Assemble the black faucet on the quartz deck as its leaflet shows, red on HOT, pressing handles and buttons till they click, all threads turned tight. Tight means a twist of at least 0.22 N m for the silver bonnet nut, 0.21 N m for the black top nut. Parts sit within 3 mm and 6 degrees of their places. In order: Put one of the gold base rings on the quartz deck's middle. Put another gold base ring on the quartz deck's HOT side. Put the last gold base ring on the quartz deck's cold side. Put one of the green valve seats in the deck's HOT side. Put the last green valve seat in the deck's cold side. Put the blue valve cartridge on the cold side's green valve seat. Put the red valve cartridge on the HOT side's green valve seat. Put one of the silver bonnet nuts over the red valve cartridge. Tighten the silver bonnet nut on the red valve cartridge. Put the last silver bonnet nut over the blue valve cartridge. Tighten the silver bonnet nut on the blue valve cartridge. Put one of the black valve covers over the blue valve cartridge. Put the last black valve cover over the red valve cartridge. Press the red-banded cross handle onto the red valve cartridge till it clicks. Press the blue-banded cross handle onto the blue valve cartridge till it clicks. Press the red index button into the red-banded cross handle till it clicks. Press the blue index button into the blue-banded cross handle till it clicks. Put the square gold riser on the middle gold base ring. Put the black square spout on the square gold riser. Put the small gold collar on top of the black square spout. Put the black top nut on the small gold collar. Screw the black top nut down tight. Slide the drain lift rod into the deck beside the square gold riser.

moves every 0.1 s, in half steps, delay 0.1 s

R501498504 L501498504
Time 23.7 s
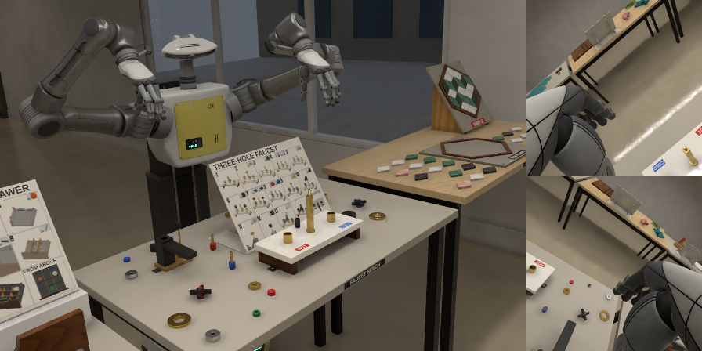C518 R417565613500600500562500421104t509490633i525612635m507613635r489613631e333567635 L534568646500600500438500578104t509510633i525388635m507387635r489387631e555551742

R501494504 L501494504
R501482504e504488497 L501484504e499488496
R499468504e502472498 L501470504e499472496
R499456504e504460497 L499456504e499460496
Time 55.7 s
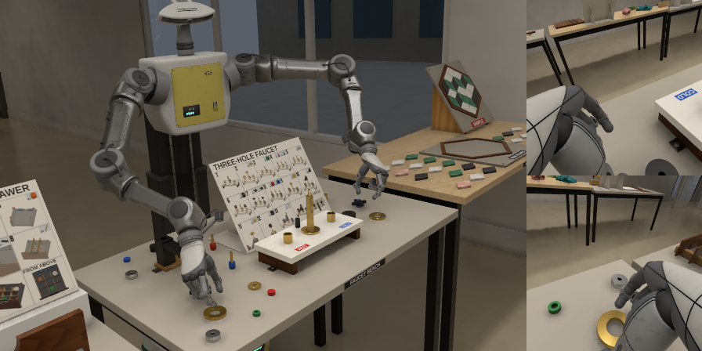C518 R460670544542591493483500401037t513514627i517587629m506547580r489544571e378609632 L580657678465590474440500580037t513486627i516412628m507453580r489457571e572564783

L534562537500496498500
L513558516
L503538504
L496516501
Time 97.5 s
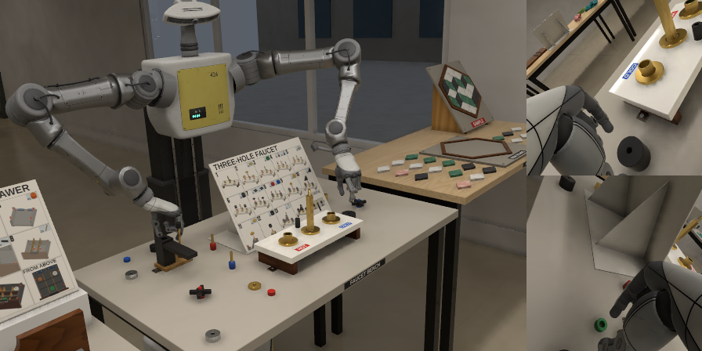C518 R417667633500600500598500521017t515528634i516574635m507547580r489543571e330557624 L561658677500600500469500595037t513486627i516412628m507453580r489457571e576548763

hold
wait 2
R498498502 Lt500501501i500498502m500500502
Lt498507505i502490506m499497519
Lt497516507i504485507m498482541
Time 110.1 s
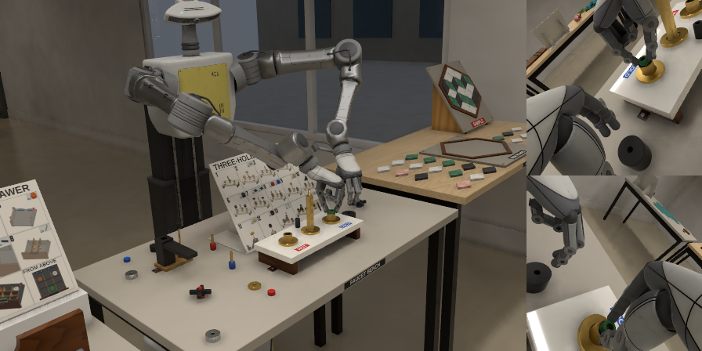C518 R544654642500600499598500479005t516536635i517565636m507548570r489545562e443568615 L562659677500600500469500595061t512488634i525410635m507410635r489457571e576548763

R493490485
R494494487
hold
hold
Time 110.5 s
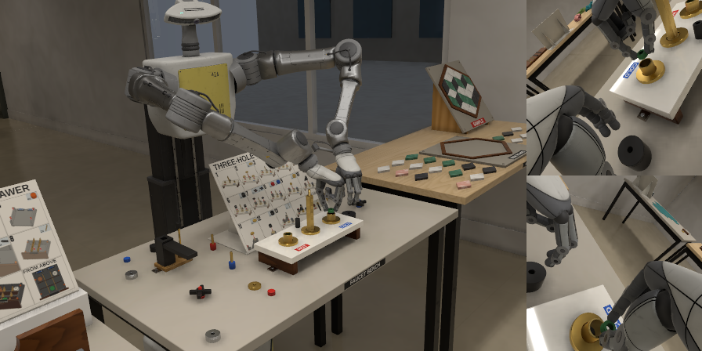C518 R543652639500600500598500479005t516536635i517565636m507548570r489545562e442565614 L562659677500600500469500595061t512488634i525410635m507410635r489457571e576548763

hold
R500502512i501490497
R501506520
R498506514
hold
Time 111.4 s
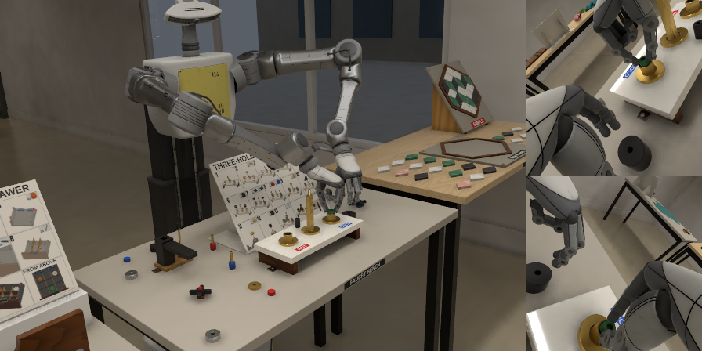C518 R544654642500600500598500479005t516536635i517565636m507548570r489545562e443567615 L562659677500600500469500595061t512488634i525410635m507410635r489457571e576548763

hold
hold
Rt501506499i501493498
Rt500502499i500497499
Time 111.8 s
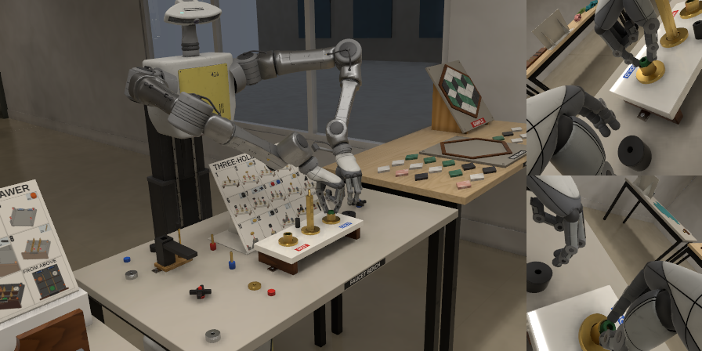C518 R544655642500600499598500479005t516535635i517565636m507548570r489545562e443568615 L562659677500600500469500595061t512488634i525410635m507410635r489457571e576548763

Rt500500499i500501500
Rt500500499
Rt500499500i500501500
Ri500502500
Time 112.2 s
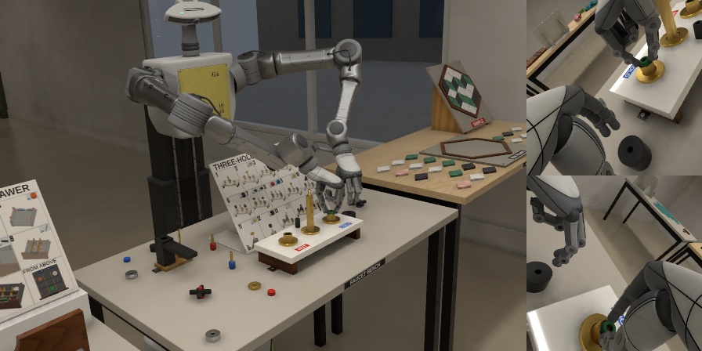C518 R544655642500600500598500479007t516534635i517566636m507548570r489545562e443568615 L562659677500600500469500595061t512488634i525410635m507410635r489457571e576548763

Rt499497500i499504500
Rt499495500i499508500m500500502r500499503
Rt499493499i499511499m500498504r500499506
Ri500508499m500497505r500498507
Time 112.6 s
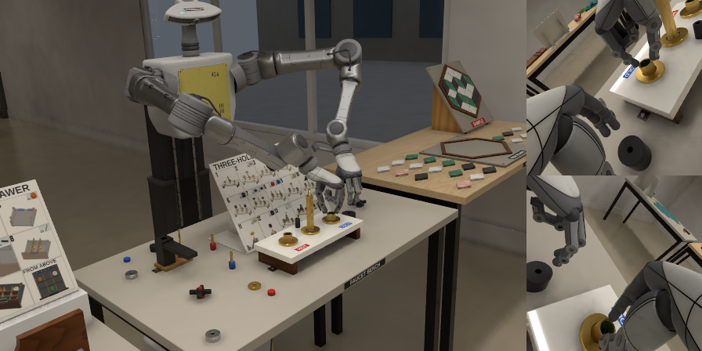C518 R544655642500600500598500479012t515531635i516569636m507548570r489545562e443568615 L562659677500600500469500595061t512488634i525410635m507410635r489457571e576548763

Rt500498500i500502500m499500506r500499506
Rm499501506
R498494500r500500502
R498478500
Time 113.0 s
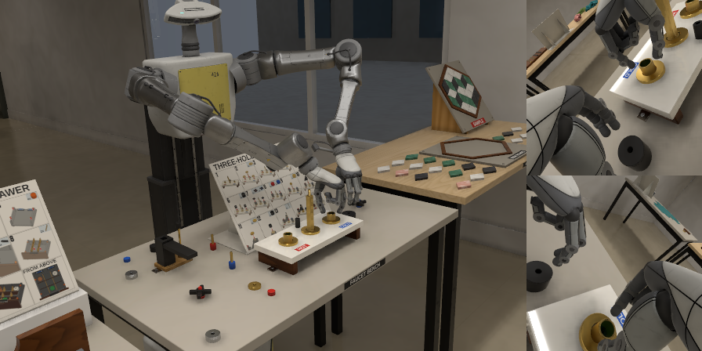C518 R544655642500600500598500479019t515526634i516576636m507546577r489543570e443568615 L562659677500600500469500595061t512488634i525410635m507410635r489457571e576548763

R496458499r500500501
R485444494500498500500
R472438488502496500500e477442483
R458426478500494500500
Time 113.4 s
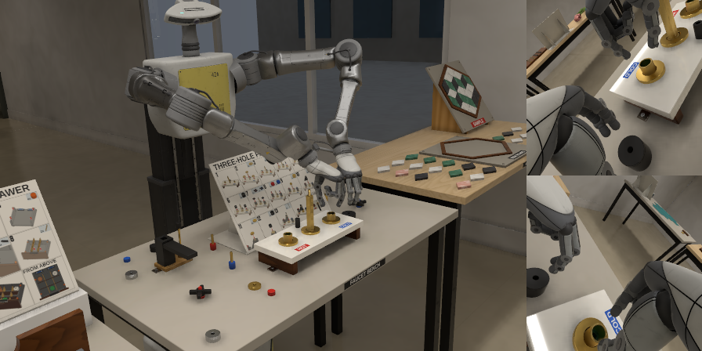C518 R543647641500600499598500479018t515526635i516576636m507547579r489543571e442562614 L562659677499600500469500595061t512488634i525410635m507410635r489457571e576548763

R445418473500492502500
R429424465500490502500
R418438459500488502500
R409458454502488502500e416446479
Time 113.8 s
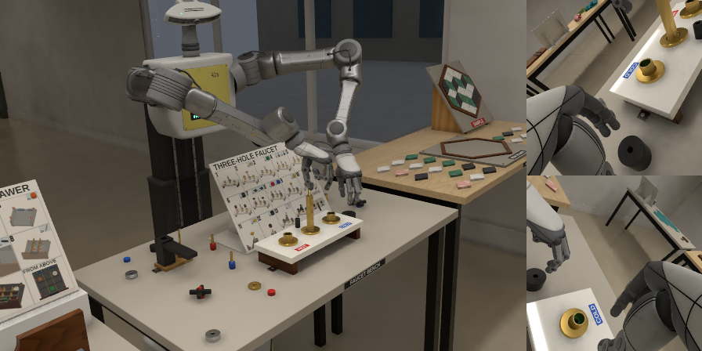C518 R532631636500600499599499485018t515526635i516576636m507547579r489543571e429547608 L562659677499600500469500595061t512488634i525410635m507410635r489457571e576548763

R405476451502486502500e410454482
R402490447500486502500e409466487
R400496447500486502500e410468492
R399500450500486502500e415464500
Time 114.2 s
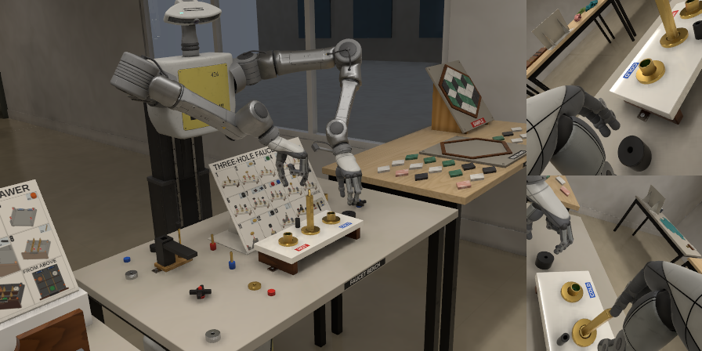C518 R512625625500600499600499495018t515526635i516576636m507547579r489543571e408538604 L562659677500600500469500595061t512488634i525410635m507410635r489457571e576548763

R401502449502486502500
R401508449502486502500
R403516449500486502500
R407534452500486502500
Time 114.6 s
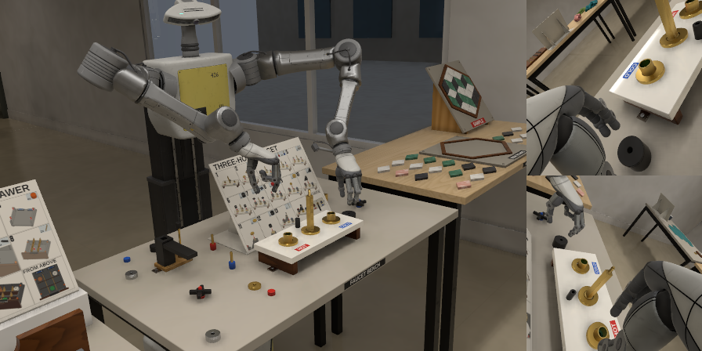C518 R491626614500600500600500505018t515526635i516576636m507547579r489543571e389531605 L561659677500600500469500595061t512488634i525410635m507410635r489457571e576548763

R416552457500488502500e470500503
R427572463500490502500e481526495
R438584470500490500500e501532492
R449588476500492500500e515534490
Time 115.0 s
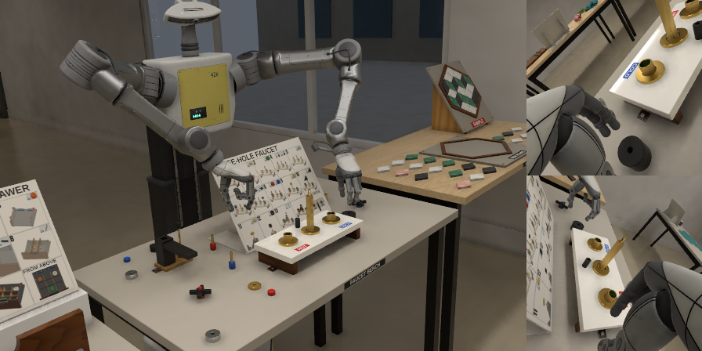C518 R473637604500600500599500515018t515526635i516576636m507547579r489543571e379531606 L561659677500600500469500595061t512488634i525410635m507410635r489457571e576548763

R456582479498494502500
R465564485498496502500
R476542492500498500500
R486520498
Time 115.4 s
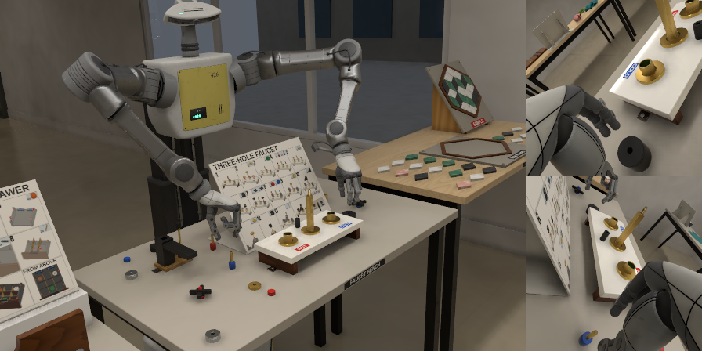C518 R463654599500600500598500520018t515526635i516576636m507547579r489543571e381538604 L561659677500600500469500595061t512488634i525410635m507410635r489457571e576548763

R494506501
hold
hold
hold
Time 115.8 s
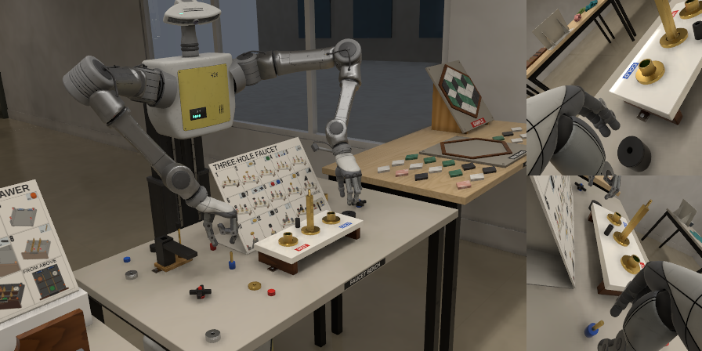C518 R461657598500600500598500520018t515526635i516576636m507547579r489543571e381540603 L561659677500600500469500595061t512488634i525410635m507410635r489457571e576548763

hold
R501498506
hold
R501498506
hold
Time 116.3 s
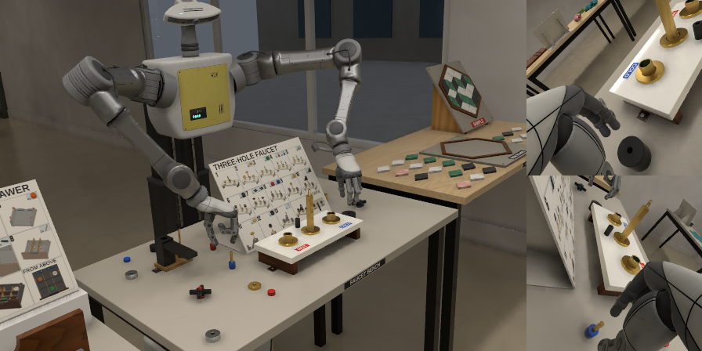C518 R462657599500600500598500520018t515526635i516576636m507547579r489543571e381540603 L561659677500600500469500595061t512488634i525410635m507410635r489457571e576548763

hold
R513516504
R523532506
R521536507
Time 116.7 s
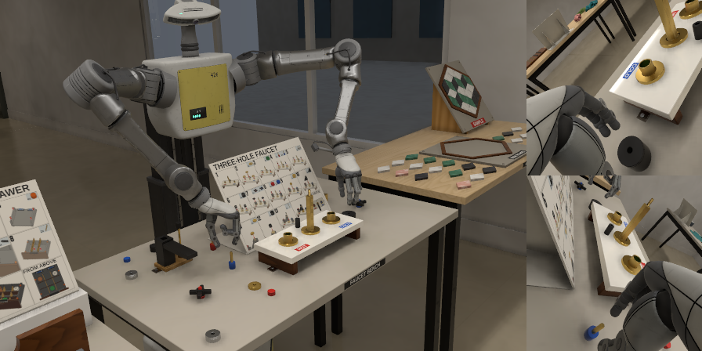C518 R464659599500600500598500520018t515526635i516576636m507547579r489543571e381542603 L561659677500600500469500595061t512488634i525410635m507410635r489457571e576548763

R513532504
R505528505
R499528504
R498528502
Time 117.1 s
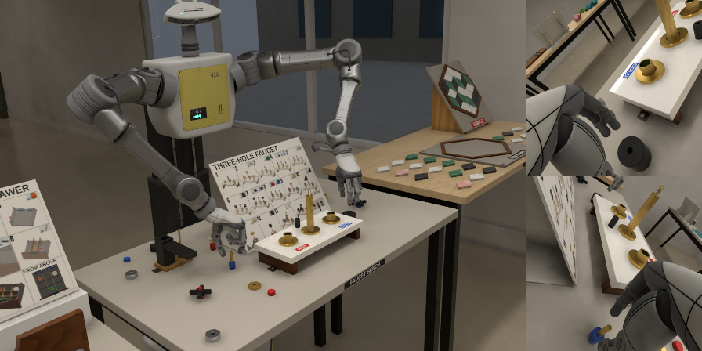C518 R466667600500600500598500520018t515526635i516576636m507547579r489543571e382552602 L561659677500600500469500595061t512488634i525410635m507410635r489457571e576548763

R498528502
R500528502
R498526502
R498514502
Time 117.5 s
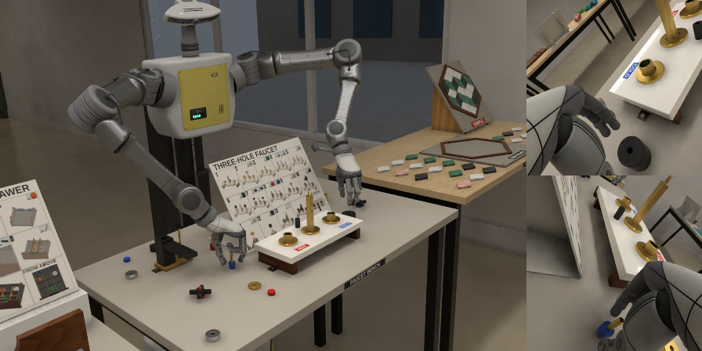C518 R466673600500600500598500520018t515526635i516576636m507547579r489543571e382559602 L561659677500600500469500595061t512488634i525410635m507410635r489457571e576548763

hold
hold
hold
Rt501503500i500497500
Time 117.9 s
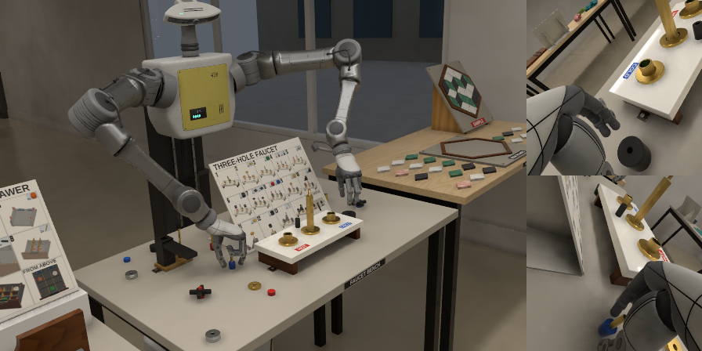C518 R466674600500600500598500520018t515526635i516576636m507547579r489543571e382561602 L561659677500600500469500595061t512488634i525410635m507410635r489457571e576548763

Rt501506500i500494500
Rt501506500i500494500
Rt501505500i500493500
Rt501505500i501493500
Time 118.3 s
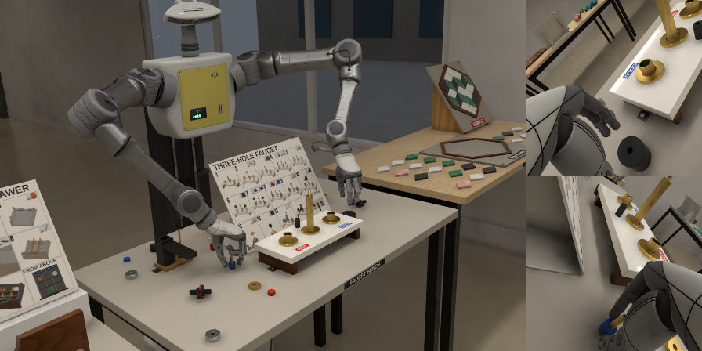C518 R466674599500600500598500520010t515532635i516570636m507547580r489543571e381561602 L561659677500600500469500595061t512488634i525410635m507410635r489457571e576548763

Rt501505500i501493500
Rt500501499i500497499
Rt500505498i500494498r500500499
Rt501510497i501490497m500500497r500500497
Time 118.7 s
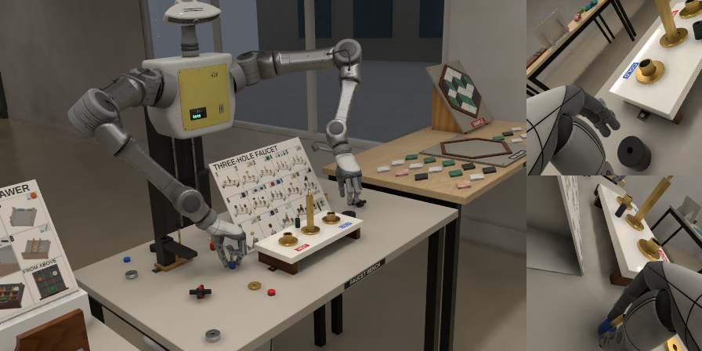C518 R466674600500600500598500520007t516533635i517566636m507547580r489543571e381561602 L561659677500600500469500595061t512488634i525410635m507410635r489457571e576548763

Rt501513496i502488496
R501494504t501513496m500500496r500500497
R499482504t501513496i502488496m500500497r500500497
R501466504t501512497m500500497r500500497
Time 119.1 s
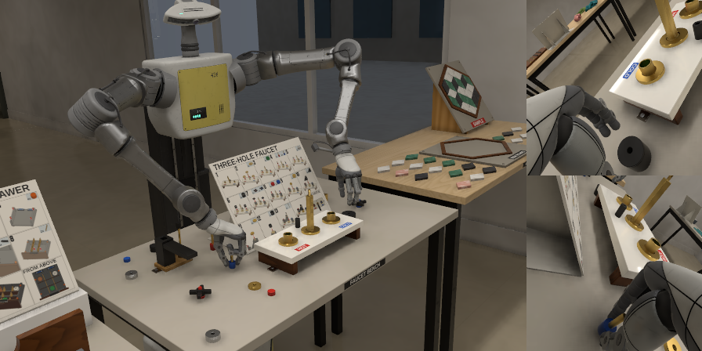C518 R466674600500600500598500520005t516535634i517565636m507547576r489543568e381561602 L561659677500600500469500595061t512488634i525410635m507410635r489457571e576548763

R505454507t501512497m500500497r500500497
R514444512500502500500
R525426518500504500500t501513496m500500497r500501497
R534410523500504500500t501513496m500500497r500501497
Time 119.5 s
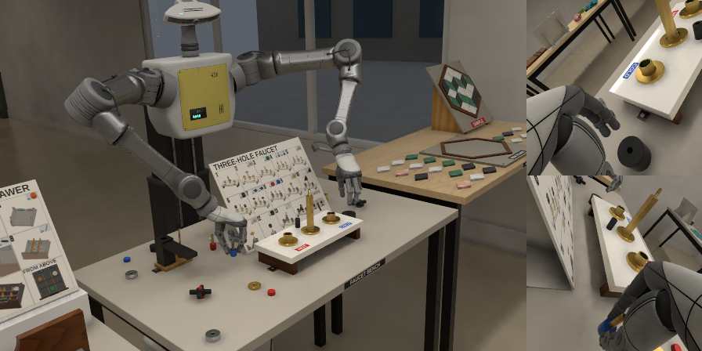C518 R469663601500600500598500519005t516535634i517565636m507547573r489544564e380554602 L561659677500600500469500595061t512488634i525410635m507410635r489457571e576548763

R537402526500506500500t501512496m500500497
R539398528500506500500t501512497m500500497r500501498e513438506
R539400528500506502500
R541400526500506502500t501512497m500501498r500502499
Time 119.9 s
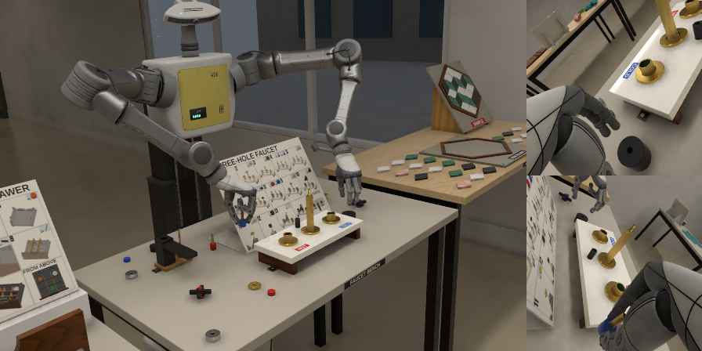C518 R477642605500600499599500515005t516535634i517565636m507547569r489545561e379543603 L561659677500600500469500595061t512488634i525410635m507410635r489457571e576548763

R543400525500506500500t501513496
R545404529500506500500t501513496
R556416535500508500500t501512496
R570430543500512500500t501512496e557472503
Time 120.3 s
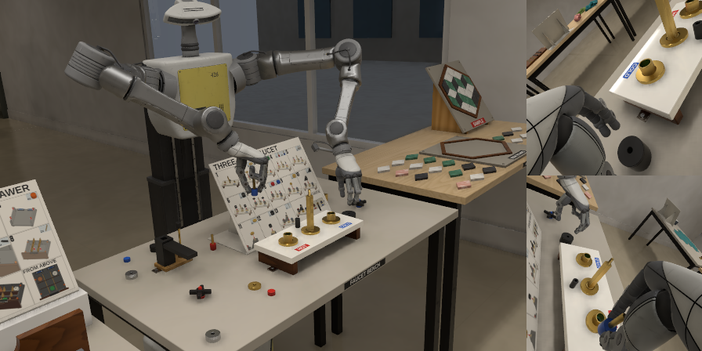C518 R487621611500600500600500510006t516535634i517565636m507548568r489547561e382531605 L561659677500600500469500595061t512488634i525410635m507410635r489457571e576548763

R583452549500514500500t501512497
R592472552500514500500
R594488554500514500500
R594498556500514498500t501513496
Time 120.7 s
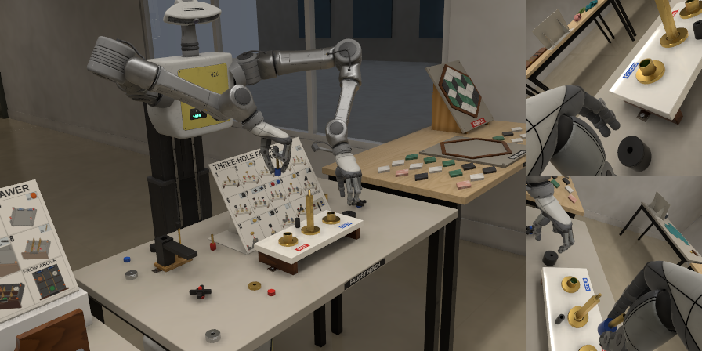C518 R506612621499600500600501499006t516535634i517565636m507548568r489547561e397528605 L562659677500600500469500595061t512488634i525410635m507410635r489457571e576548763

R592514554500514498500t501513496e603534508
R588530553500514498500t501512496e604540514
R579552548500512498500t501512496
R569570539498510498500t501512496
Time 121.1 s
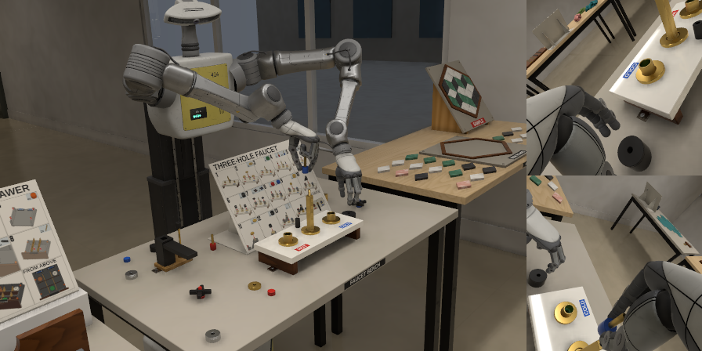C518 R526616632499600501599501489006t516535634i517565636m507548568r489547561e419534607 L561659677500600500469500595061t512488634i525410635m507410635r489457571e576548763

R556584531497510496500t501512497
R547592529499508496500
R541592526500506498500e556588521
R534584521500506498500t501513496e544576523
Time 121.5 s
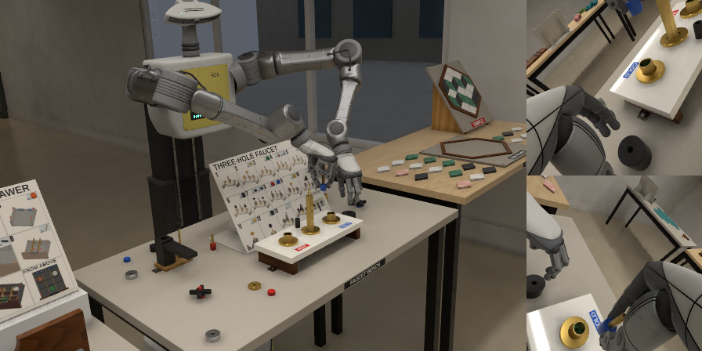C518 R539635639499600500598501482006t516535634i517565636m507548568r489547561e435551610 L562659677500600500469500595061t512488634i525410635m507410635r489457571e576548763

R523566515t501513496e533566519
R511550508500502498500t501512496e518550513
R503538504500502498500t501512497e510538509
R498526500
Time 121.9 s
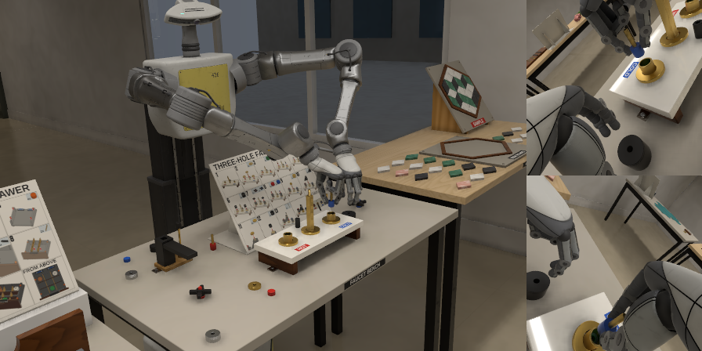C518 R544648642499600501598501479006t516535634i517565636m507548568r489547561e443563614 L562659677500600500469500595061t512488634i525410635m507410635r489457571e576549763

R494516499
R496504501t501513496
Rt501513496
Rt501512496
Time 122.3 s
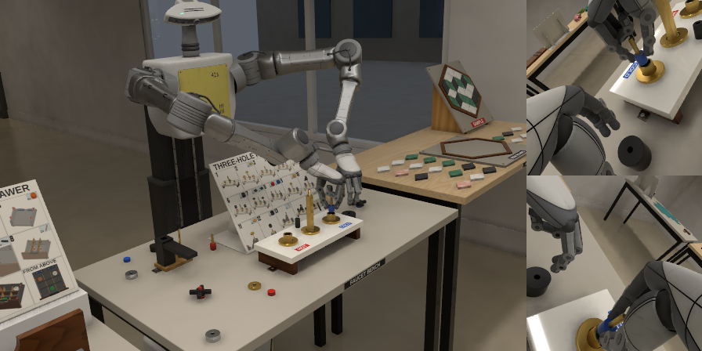C518 R544651642500600500598500479006t516535634i517565636m507548568r489547561e443567615 L562659677500600500469500595061t512488634i525410635m507410635r489457571e576548763

hold
hold
R496498499
R493498497
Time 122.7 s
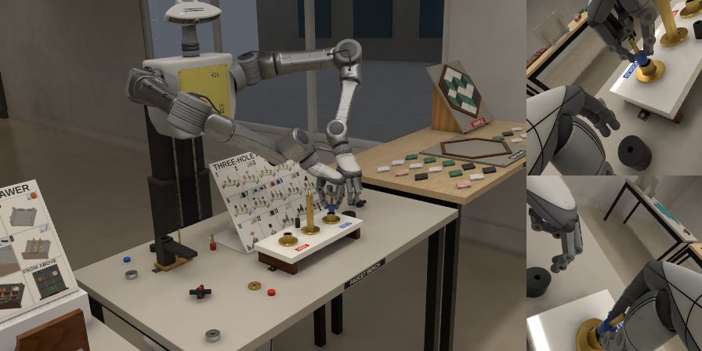C518 R544651642500600500598500479006t516535634i517565636m507548568r489547561e443567615 L562659677500600500469500595061t512488634i525410635m507410635r489457571e576548763

hold
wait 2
R496498499
R494500499
hold
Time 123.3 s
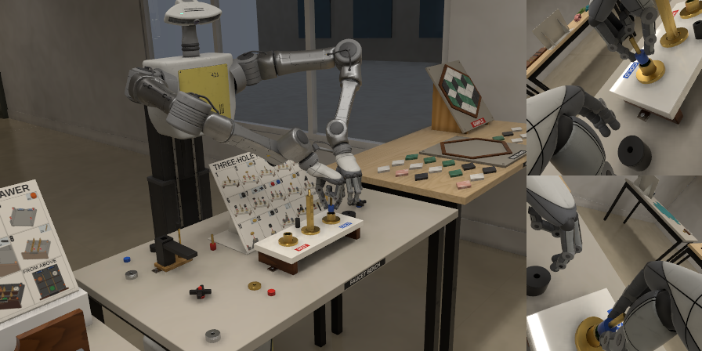C518 R544651642500600500598500479006t516535634i517565636m507548568r489547561e442567614 L562659677500600500469500595061t512488634i525410635m507410635r489457571e576548763

R496500499
R498502498
R498506500
R496506503
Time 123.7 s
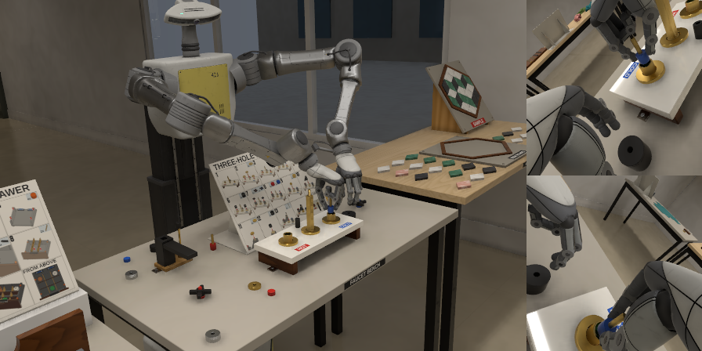C518 R544652641500600500598500479006t516535634i517565636m507548568r489547561e442568614 L562659677500600500469500595061t512488634i525410635m507410635r489457571e576548763

R496504501
R496502501
hold
hold
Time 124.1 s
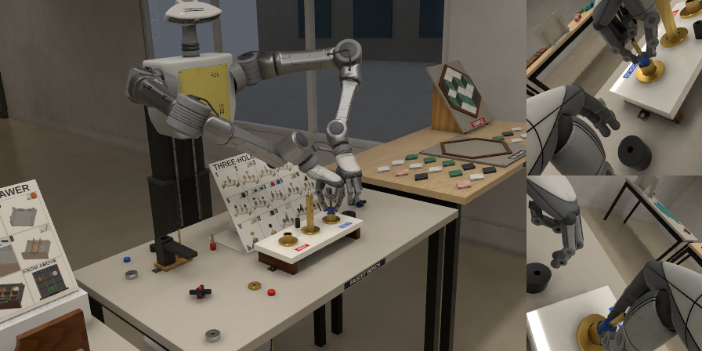C518 R544653642500600500598500479006t516535634i517565636m507548568r489547561e442569614 L562659677500600500469500595061t512488634i525410635m507410635r489457571e576548763

R496504501t501511497
R496508501
R496506501
hold
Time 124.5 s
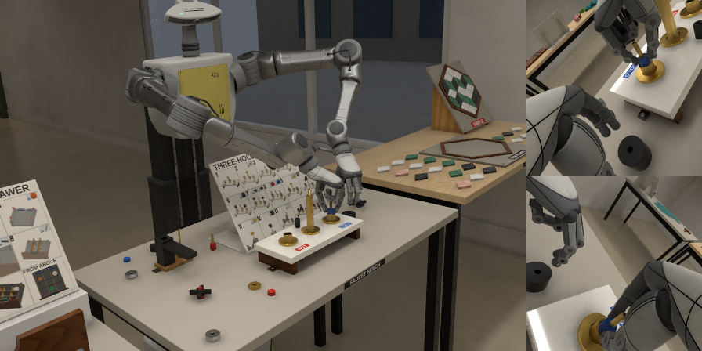C518 R544654642500600500598500479006t516535634i517566636m507548568r489547561e442570615 L562659677500600500469500595061t512488634i525410635m507410635r489457571e576548763

hold
Rt500506499i501493498
Rt500499500i500499500
Ri500501500
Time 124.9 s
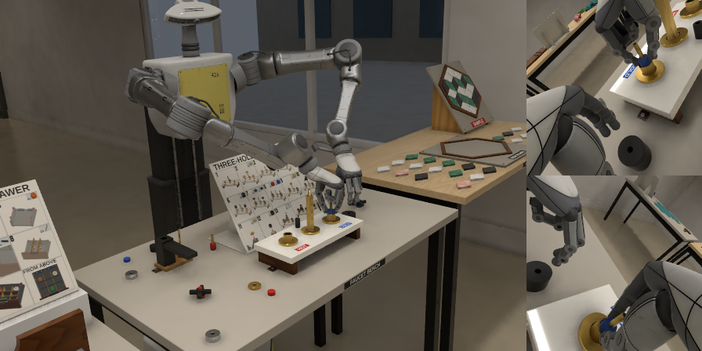C518 R544655642500600500598500479006t516535634i517566636m507548568r489547561e442570615 L562659677500600500469500595061t512488634i525410635m507410635r489457571e576548763

hold
Rt500499500i500501500
R498498500
Rt499495500i499505500m500500501
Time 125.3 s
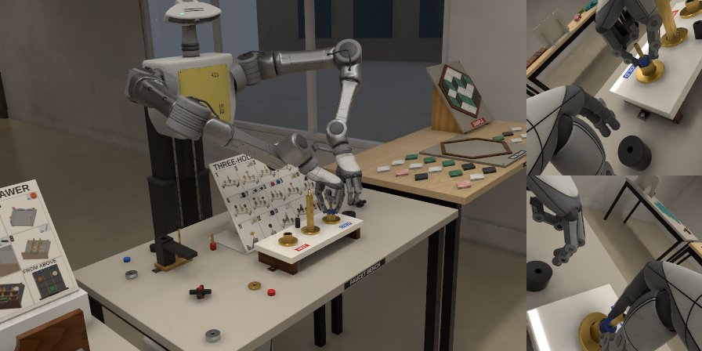C518 R543655642500600500598500479008t516534634i517568636m507548568r489547561e442570615 L562659677500600500469500595061t512488634i525410635m507410635r489457571e576548763

Rt499493500i499509499m500501504r500498505
Rt499495500m500500505r500497507
Ri500503500m500499508r500497507
Rr500499506
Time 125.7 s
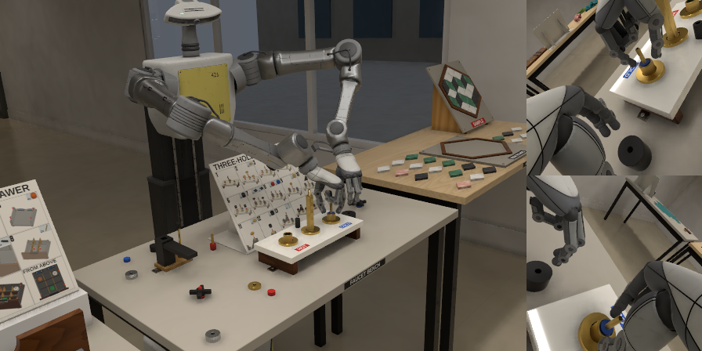C518 R543655642500600500598500479018t515527634i516575635m507549571r489545565e442570615 L562659677500600500469500595061t512488634i525410635m507410635r489457571e576548763

Rm500500504
R496488501m500500502
R496468501m500500502r500500501
R495452497m500500502
